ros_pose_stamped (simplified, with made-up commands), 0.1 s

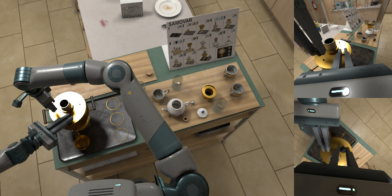R 585 197 268, 0 0 -100, 86 51 0, 24. L 526 139 228, 52 -74 -43, -82 -58 0, 11. Base. Camera 52 -95 1294, 40 -12 -91, -29 -96 0
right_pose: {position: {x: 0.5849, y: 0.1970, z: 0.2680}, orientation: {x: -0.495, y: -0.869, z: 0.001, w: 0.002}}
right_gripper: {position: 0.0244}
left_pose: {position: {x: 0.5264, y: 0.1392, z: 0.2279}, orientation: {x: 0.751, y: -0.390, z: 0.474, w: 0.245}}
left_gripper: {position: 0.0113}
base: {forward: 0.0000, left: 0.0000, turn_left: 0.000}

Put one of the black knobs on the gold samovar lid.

right_pose: {position: {x: 0.5849, y: 0.1976, z: 0.2548}, orientation: {x: -0.495, y: -0.869, z: 0.001, w: 0.002}}
right_gripper: {position: 0.0178}
left_pose: {position: {x: 0.5267, y: 0.1399, z: 0.2260}, orientation: {x: 0.753, y: -0.390, z: 0.471, w: 0.244}}
left_gripper: {position: 0.0000}
base: {forward: 0.0000, left: -0.0002, turn_left: 0.000}
